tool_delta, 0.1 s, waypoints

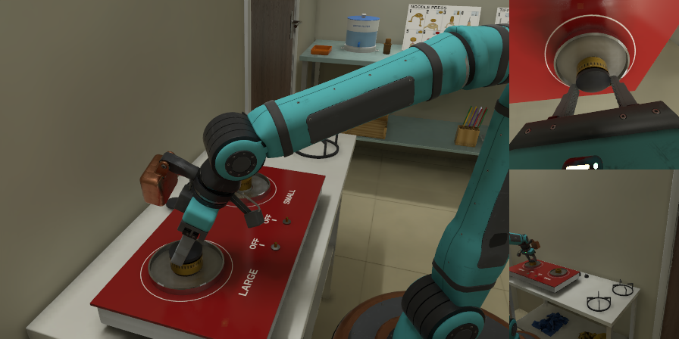R -124 469 582, -42 91 6, -15 0 -99, 59. Camera 593, 0 47 88, 100 0 0

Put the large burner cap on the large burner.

R501500502500500500496
